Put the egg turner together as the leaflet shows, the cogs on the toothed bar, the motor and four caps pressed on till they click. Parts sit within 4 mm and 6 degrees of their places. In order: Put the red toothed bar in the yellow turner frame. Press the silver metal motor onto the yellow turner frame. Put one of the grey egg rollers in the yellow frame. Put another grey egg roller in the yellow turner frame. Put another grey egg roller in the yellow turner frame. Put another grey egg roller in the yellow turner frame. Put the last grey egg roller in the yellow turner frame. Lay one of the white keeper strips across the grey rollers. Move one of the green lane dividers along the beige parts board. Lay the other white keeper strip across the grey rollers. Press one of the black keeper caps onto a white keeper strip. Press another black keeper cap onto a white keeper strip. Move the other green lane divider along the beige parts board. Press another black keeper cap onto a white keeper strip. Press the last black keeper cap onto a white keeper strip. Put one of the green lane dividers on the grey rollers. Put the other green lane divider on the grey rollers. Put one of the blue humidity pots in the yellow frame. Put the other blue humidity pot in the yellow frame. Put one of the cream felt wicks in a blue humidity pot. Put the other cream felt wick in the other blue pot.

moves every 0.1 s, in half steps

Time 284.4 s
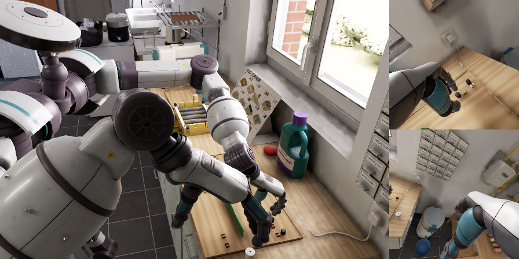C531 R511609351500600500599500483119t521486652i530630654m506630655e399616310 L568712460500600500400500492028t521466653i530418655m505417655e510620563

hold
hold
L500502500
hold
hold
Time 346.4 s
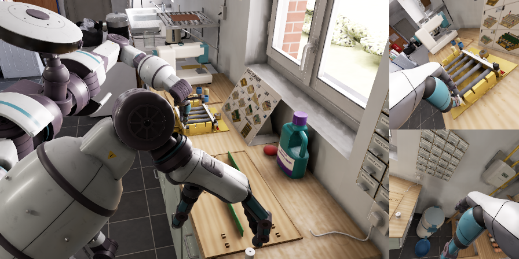C531 R511609351500600500599500483119t521486652i530630654m506630655e399617310 L489706615500600500507500400007t522457653i530430654m505430654e402622652

L504504498500500504500t501485495i499509497
L504508498t501484495i499510497m501506498
L503510499
L500512500
L499510502
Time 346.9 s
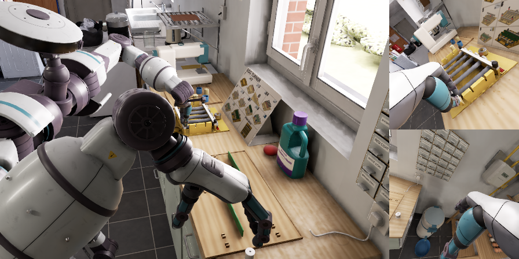C531 R511609351500600500599500483119t521486652i530630654m506630655e400617310 L490708614498600500507500400006t522457653i530430655m506430655e405621651

L500512500
L500512500
L501512498
L500512500
L500512500
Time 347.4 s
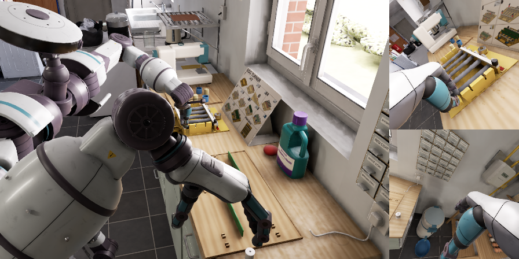C531 R511609351500600500599500483119t521486652i530630654m506630655e400617310 L490711614499600500507500400006t522456653i530431655m506430655e406621651

L500514500t501483494i500511496m500507497
L500516500t501480493i500512495m500508496
L501516498t502478492i499513494
L502500501i499512495m501508497
L502500501
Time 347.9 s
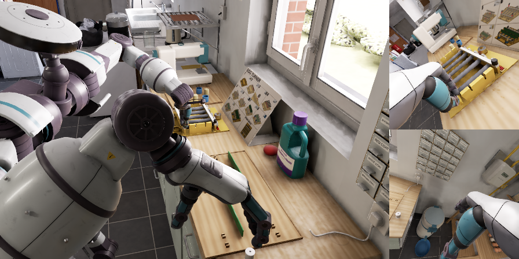C531 R511610351500600500599500483119t521486652i530630654m506630655e399617310 L490711614498600500507500400004t522455653i530431654m505429654e406621651

Li500513495
hold
hold
hold
L500500500
hold
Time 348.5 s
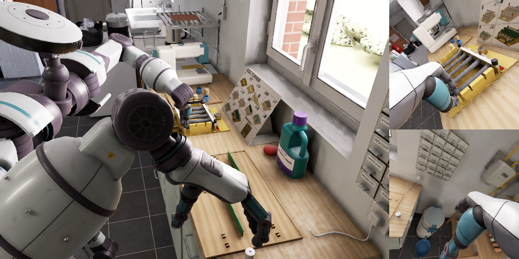C531 R511609351500600500599500483119t521486652i530630654m506630655e399617310 L490711614498600500507500400004t522455653i531433654m505429655e406621651

Lt502482494i498510496
Lt501486496i498507498m501508497
hold
Li499508497
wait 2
Lt501493498i500504499m501504499
Lt500499500i500500501m500500501
Lt500501500i500499500m500499500
hold
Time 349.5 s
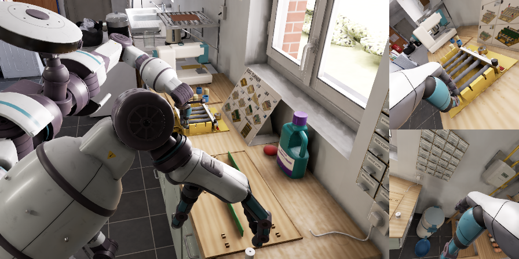C531 R511609351500600500599500483119t521486652i530630654m506630655e399617310 L490711614498600500507500400007t522457653i530430655m505428656e406621651

Lt500501499i500499499m500499499
Lt500501500i500499500m500498500
Lt500505500i500495500m500494500
Lt500509500i499489500m501490500
Lt500506500i499489499m501490499
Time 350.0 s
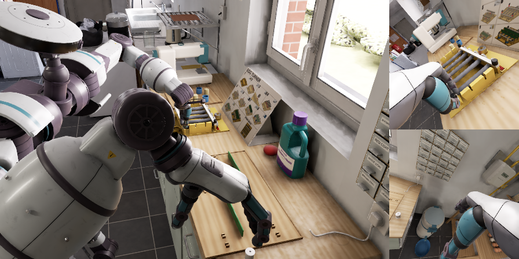C531 R511609351500600500599500483119t521486652i530630654m506630655e399617310 L490711614498600500507500400018t522462653i530425655m505423655e406621651

Lt500502500i500495500m501493500
Lm501500500
Lm500503500
Li500501500
Li500501500
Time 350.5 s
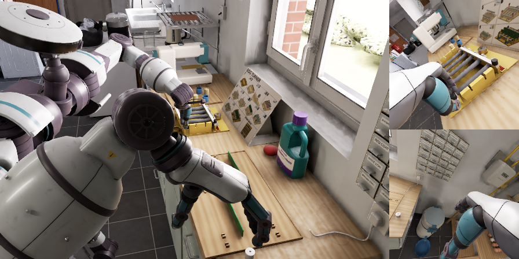C531 R511609351500600500599500483119t521486652i530630654m506630655e399617310 L490711614498600500507500400024t522464653i530420655m506420654e406621651

hold
hold
L500488500
L502474497t500499500i500501500m500501500
L510458485500506500500t500496500i500504500m500504500
L521452468500516500500t500495499i500503499m500501500
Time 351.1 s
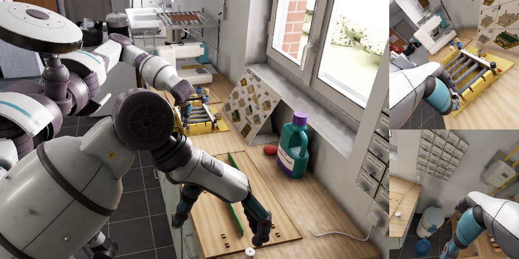C531 R511609351500600500599500483119t521486652i530630654m506630655e400617310 L491705612499600499504499400019t522462653i530423655m506422654e405621651

L535468446500526500500t499500500i500501500
L547490428500534500500t500501500m500499500
L554502420500538500500t501493498i500505499m500503499
L555504419500540500500t500500501i500501500m500501500
L553504418500540500500t500500501m500499500
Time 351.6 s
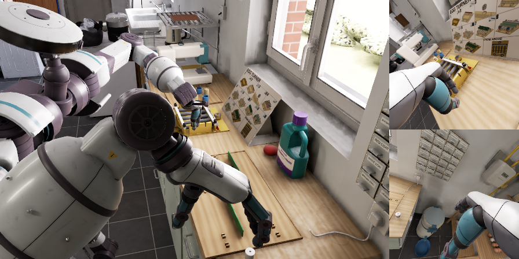C531 R511609351500600500599500483119t521486652i530630654m506630655e400617310 L503703593498600500473500404014t522459653i530425654m506423654e420620649

L550502418498540499500t500494499i500504499m500502500
L550502418498538499500t500501500i500499501m500500501
L550504418498538499500t500502500m500502500e569492478
L551504417498540499500i500497501m500500501
L553502418498540499500
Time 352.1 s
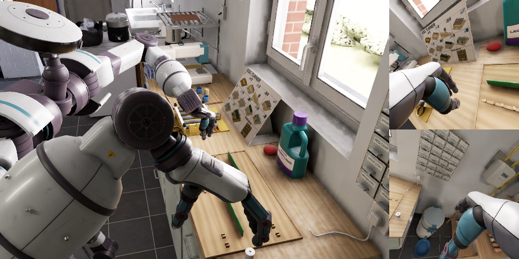C531 R511609351500600500599500483119t521486652i530630654m506630655e399617310 L517703572498600501441499419016t522460653i530424655m506423655e439618643

L552504419498540499500
L552502419497538498500
L551502421497538498500e558492469
L552504419498540499500
L552502419499540497500
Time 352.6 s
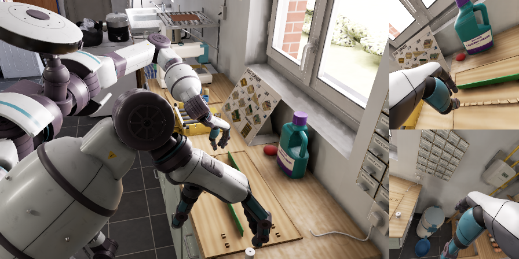C531 R511609351500600500599500483119t521486652i530630654m506630655e400618310 L531704551498600501417499445016t522461653i530424655m506423655e456617635

L552502419499540497500
L552504419497538498500
L551504421497538498500e549494465
L547506428498534499500
L539508440498530499500
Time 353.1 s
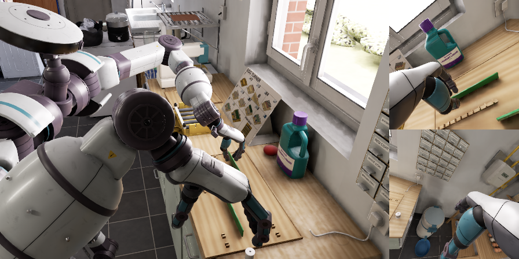C531 R511609351500600500599500483119t521486652i530630654m506630655e400618310 L543706531499600501403499475016t522461653i530424655m506423655e470616625

L524518463498520499500
L511522486
L504516498
hold
L499500502498500499500
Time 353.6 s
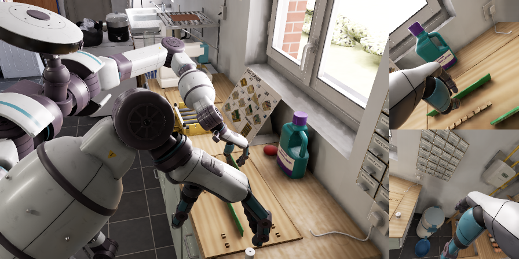C531 R511609351500600500599500483119t521486652i530630654m506630655e400618310 L546709527500600500402500481016t522461653i530424655m506423655e474618622

hold
hold
hold
hold
L506506502
L511512505
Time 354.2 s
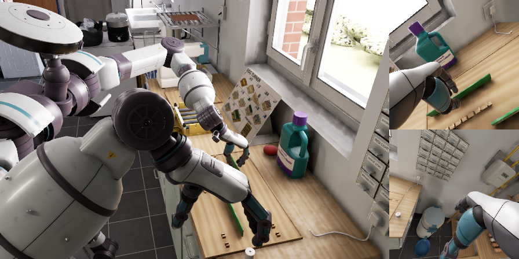C531 R511609351500600500599500483119t521486652i530630654m506630655e400618310 L546710528500600500402500481016t522461653i530424655m506423655e474618622

L517522506
L522528507
L517532506e508506491
L511532505
L503526502
